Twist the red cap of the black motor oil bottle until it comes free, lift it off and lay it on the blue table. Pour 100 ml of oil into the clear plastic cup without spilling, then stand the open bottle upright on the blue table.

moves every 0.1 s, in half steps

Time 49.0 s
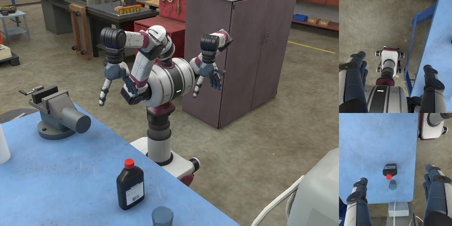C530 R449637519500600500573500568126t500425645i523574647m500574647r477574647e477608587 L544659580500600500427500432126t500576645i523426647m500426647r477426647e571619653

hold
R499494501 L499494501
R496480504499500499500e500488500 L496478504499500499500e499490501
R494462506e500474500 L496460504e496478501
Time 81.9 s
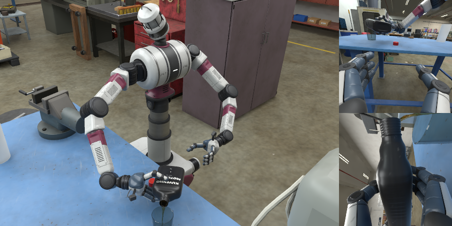C530 R496719479599500487498599487051t500466644i523534646m500535647r477535647e417667543 L538746565427500432432500573095t500557645i523445647m500445647r477445647e593712676

hold
hold
R499496501503500500500
R499494501504500499500
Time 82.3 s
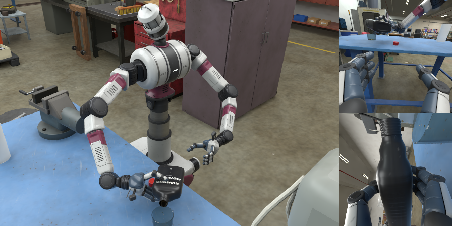C530 R496719479599500487498599488051t500466644i523534646m500535647r477535647e416667544 L538746565427500432432500573095t500557645i523445647m500445647r477445647e593712676

hold
hold
hold
hold
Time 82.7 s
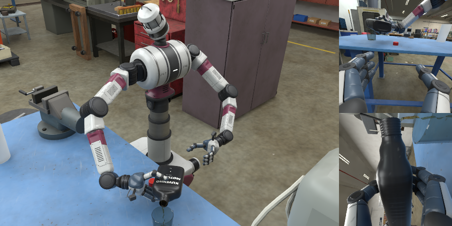C530 R496719479599500487499599488051t500466644i523534646m500535647r477535647e416667544 L538746565427500432432500573095t500557645i523445647m500445647r477445647e593712676

R501496501504498499500
R501496501506498500500
hold
hold
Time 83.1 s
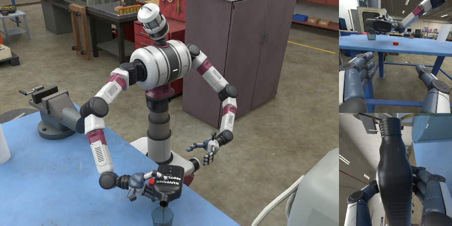C530 R496719479599500488499599490051t500466644i523534646m500535647r477535647e417667543 L538746565427500432432500573095t500557645i523445647m500445647r477445647e593712676

hold
R500496500
hold
hold
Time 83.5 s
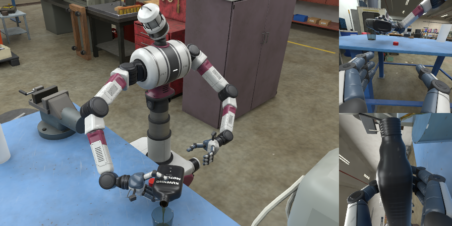C530 R496719479599500488499599490051t500466644i523534646m500535647r477535647e417667543 L538746565427500432432500573095t500557645i523445647m500445647r477445647e593712676

R500496503504500499500
hold
hold
R500496500
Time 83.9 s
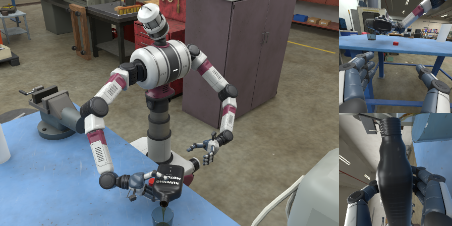C530 R496719480599500488499600491051t500466644i523534646m500535647r477535647e417667543 L538746565427500432432500573095t500557645i523445647m500445647r477445647e593712676

hold
hold
hold
hold
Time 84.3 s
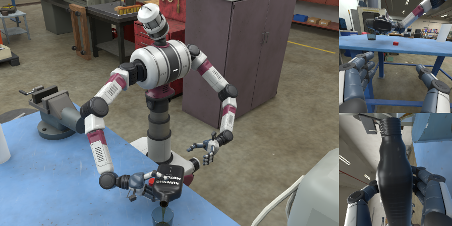C530 R496718479599500488499600491051t500466644i523534646m500535647r477535647e417667543 L538746565427500432432500573095t500557645i523445647m500445647r477445647e593712676

hold
hold
hold
R500494500504500499500
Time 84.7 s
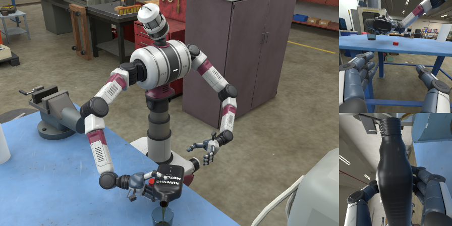C530 R496718479599500488499600491051t500466644i523534646m500535647r477535647e417667543 L538746565427500432432500573095t500557645i523445647m500445647r477445647e593712676

hold
hold
hold
hold
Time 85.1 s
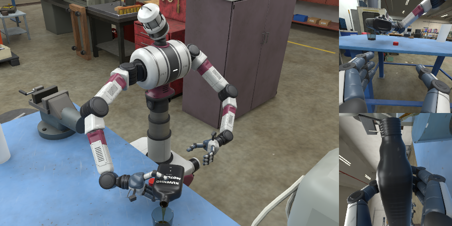C530 R496718479599500488499600493051t500466644i523534646m500535647r477535647e417667543 L538746565427500432432500573095t500557645i523445647m500445647r477445647e593712676

hold
R500496503503500500500
hold
hold
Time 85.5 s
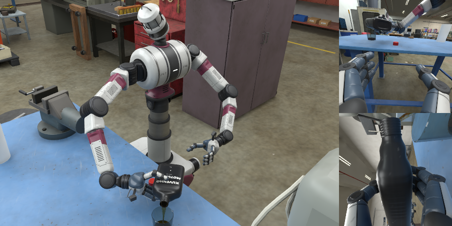C530 R496718480599500488499600493051t500466644i523534646m500535647r477535647e417667543 L538746565427500432432500573095t500557645i523445647m500445647r477445647e593712676

hold
hold
hold
hold
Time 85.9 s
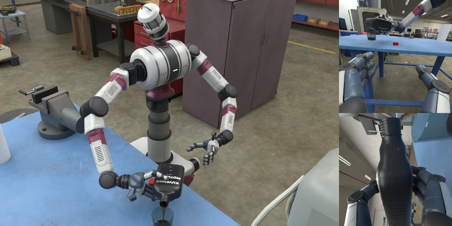C530 R496718479599500488499600493051t500466644i523534646m500535647r477535647e417667543 L538746565427500432432500573095t500557645i523445647m500445647r477445647e593712676

hold
hold
hold
hold
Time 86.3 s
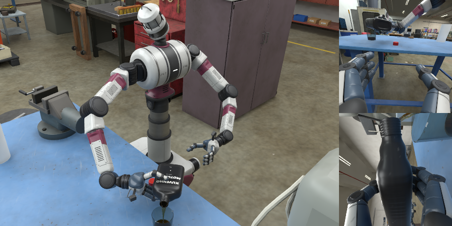C530 R496718479599500488499600493051t500466644i523534646m500535647r477535647e417667543 L538746565427500432432500573095t500557645i523445647m500445647r477445647e593712676

hold
hold
hold
hold
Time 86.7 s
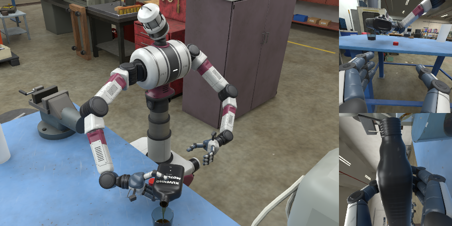C530 R496718479599500488499600493051t500466644i523534646m500535647r477535647e417667543 L538746565427500432432500573095t500557645i523445647m500445647r477445647e593712676

hold
hold
hold
R500496500492500500500
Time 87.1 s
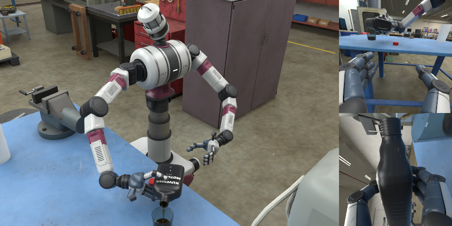C530 R496718479599500488499600493051t500466644i523534646m500535647r477535647e417667543 L538746565427500432432500573095t500557645i523445647m500445647r477445647e593712676

R500496500479500502500
R500488500475500503500
R499480501476502502500
R499476501480500500500
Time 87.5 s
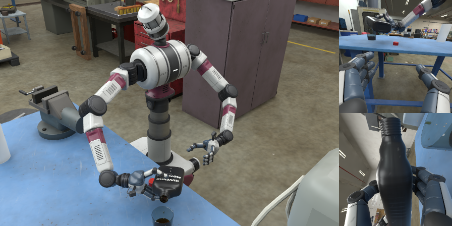C530 R496716479599500487497597476051t500466644i523534646m500535647r477535647e415666544 L538746565427500432432500573095t500557645i523445647m500445647r477445647e593712676

R500480500486500500500
R501488499493500501500
hold
R499496501501500499500
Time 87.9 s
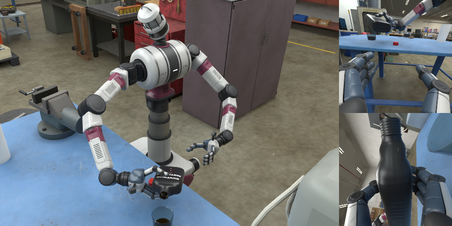C530 R496714479599500488496595469051t500466644i523534646m500535647r477535647e414665544 L538746565427500432432500573095t500557645i523445647m500445647r477445647e593712676

hold
hold
R500498500
hold
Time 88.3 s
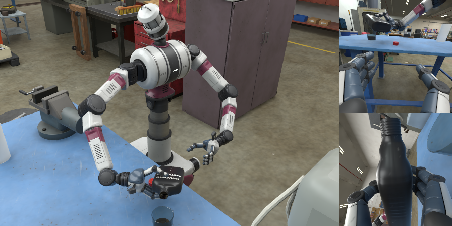C530 R496714479599500487496595469051t500466644i523534646m500535647r477535647e414665544 L538746565427500432432500573095t500557645i523445647m500445647r477445647e593712676

hold
R501492504496500501500
R500486508487500502500
R500482511480500500500
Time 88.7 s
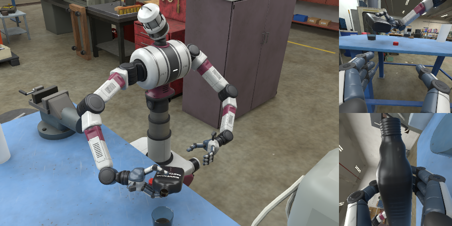C530 R496713480599500487495593462051t500466644i523534646m500535647r477535646e413664545 L538746565427500432432500573095t500557645i523445647m500445647r477445647e593712676

R500480511476500502500
R500482511472500503500
R499480513466500503500
R499482513463500503500
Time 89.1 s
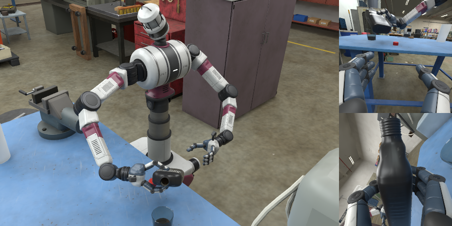C530 R496709482599500487492581441051t500466644i523534646m500535647r477535647e409662546 L538746565427500432432500573095t500557645i523445647m500445647r477445647e593712676

R496484513465500502500
R493488513466500503500
R489494511465500505500
R489498509465498505500
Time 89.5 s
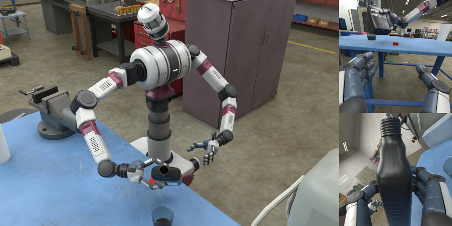C530 R495708485599500487490561422051t500466644i523534646m500535647r477535647e405662548 L538746565427500432432500573095t500557645i523445647m500445647r477445647e593712676

R489504506466498503500
R489508503465500502500
R490510504463500503500
R490512504465500505500
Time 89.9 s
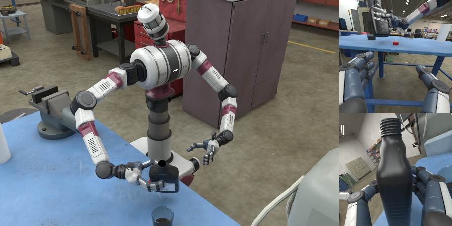C530 R493710485599500488489540409051t500466644i523534646m500535647r477535646e404663549 L538746565427500432432500573095t500557645i523445647m500445647r477445647e593712676

R493514504465500505500
R496516501463500503500
R497518503465500502500
R497518503469500503500
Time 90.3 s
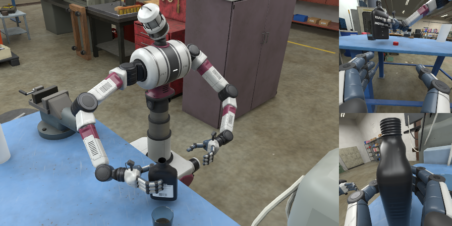C530 R491715486599500488488511401051t500466644i523534646m500535647r477535646e405665548 L538746565427500432432500573095t500557645i523445647m500445647r477445647e593712676

R497518500472500503500
R499520501482500502500
R501522501
R501516501
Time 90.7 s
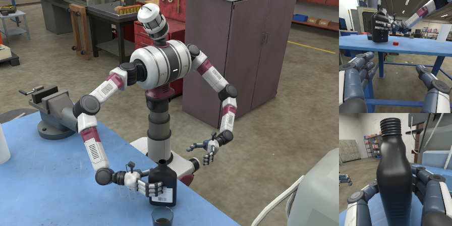C530 R491719486599500488488500401051t500466644i523534646m500534647r477535646e407667547 L538746565427500432432500573095t500557645i523445647m500445647r477445647e593712676

R500508500500500500500
R499502501
hold
hold
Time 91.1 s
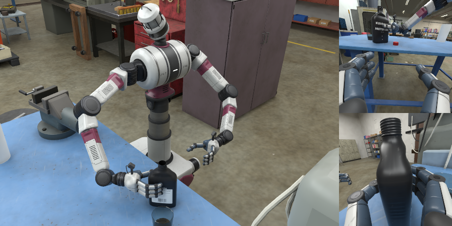C530 R491720486599500488488500401051t500466644i523534646m500534647r477535646e408668547 L538746565427500432432500573095t500557645i523445647m500445647r477445647e593712676

hold
R500498500t500522494i500487498m500487498r500487498
Rt500504500i500498500m500498500r500498500
R501498501t500499500i500501500m500501500r500501500
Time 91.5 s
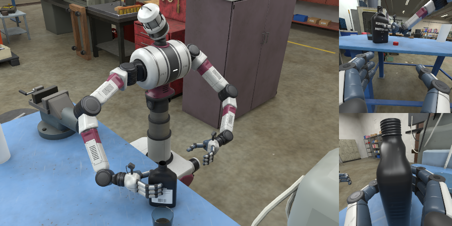C530 R491721486599500488488500401053t500465644i523535647m500535647r477535647e408668547 L538746565427500432432500573095t500557645i523445647m500445647r477445647e593712676

Rt500498500i500502500m500502500r500503500
Rt500497500i500503500m500503500r500503500
Rt500494500i500506500m500506500r500506500
Rt500491500i500509500m500509500r500507500
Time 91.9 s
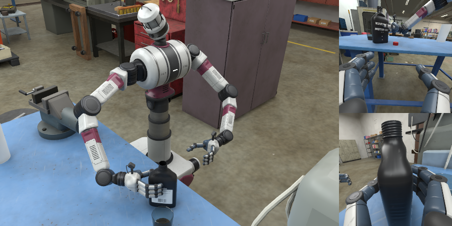C530 R491720486599500488488500401062t500461644i523540647m500540647r477540647e408668547 L538746566427500432432500573095t500557645i523445647m500445647r477445647e593712676

Ri500506500m500506500r500505500
Ri500503500m500503500
hold
R494500500t500493501i500505500m500505500r500506500
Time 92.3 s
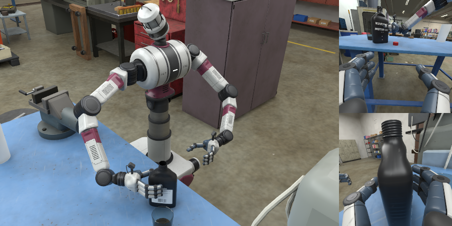C530 R491720486599500488488500401072t500455644i523544647m500544647r477543647e408668547 L538746566427500432432500573095t500557645i523445647m500445647r477445647e593712676

R482498502t500485501i500514500m500514500r500515500
R465494505
R449492506
R435486506
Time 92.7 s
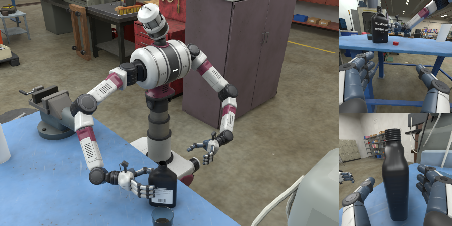C530 R483719487599500488488500401098t500441645i523557647m500557647r477558647e404667549 L538746566427500432432500573095t500557645i523445647m500445647r477445647e593712676

R427478509
R424468509
R431460508
R443458506
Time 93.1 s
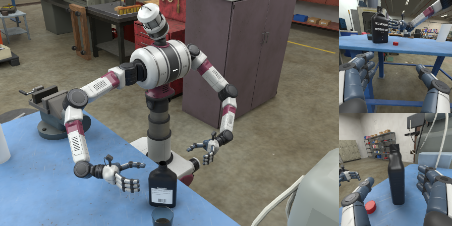C530 R467712489599500487487500401100t500441645i523558647m500558647r477558647e393664556 L538746566427500432432500573095t500557645i523445647m500445647r477445647e593712676

R459460505
R473470504
R487484502
hold
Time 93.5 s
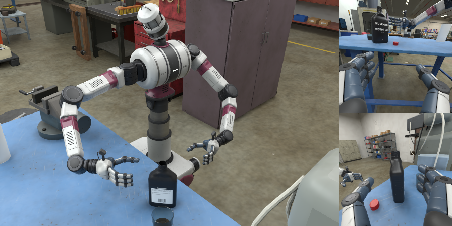C530 R462707490599500488488500401100t500440645i523558647m500558647r477558647e387663561 L538746566427500432432500573095t500557645i523445647m500445647r477445647e593712676

hold
hold
hold
hold
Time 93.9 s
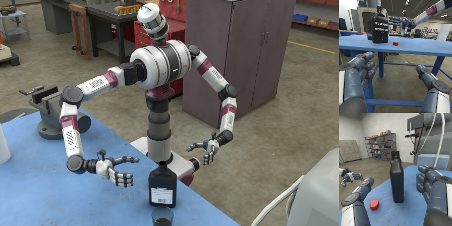C530 R463707490599500488488500401100t500440645i523558647m500558647r477558647e387663561 L538746566427500432432500573095t500557645i523445647m500445647r477445647e593712676

hold
R501500499
hold
hold
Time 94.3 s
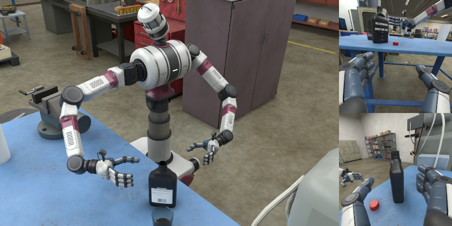C530 R463707489599500488488500401100t500440645i523558647m500558647r477558647e387663560 L538746566427500432432500573095t500557645i523445647m500445647r477445647e593712676

hold
hold
hold
hold
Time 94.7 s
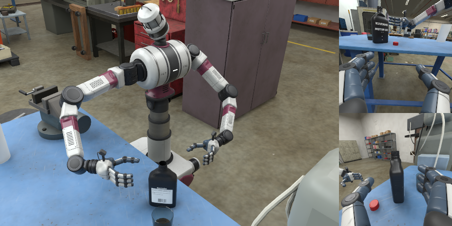C530 R463707489599500488488500401100t500440645i523558647m500558647r477558647e387663560 L538746566427500432432500573095t500557645i523445647m500445647r477445647e593712676

hold
hold
hold
hold
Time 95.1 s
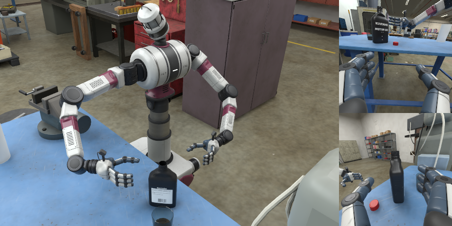C530 R463707489599500488488500401100t500440645i523558647m500558647r477558647e387663560 L538746566427500432432500573095t500557645i523445647m500445647r477445647e593712676

hold
hold
hold
hold
